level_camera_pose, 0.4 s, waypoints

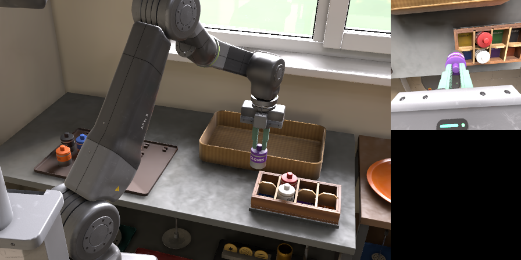R 181 668 1037, -1 100 0, 96 1 -29, 14. Base. Camera 858, 0 51 86, 100 0 0
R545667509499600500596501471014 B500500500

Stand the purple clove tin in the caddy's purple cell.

R578673494500600500596500471000
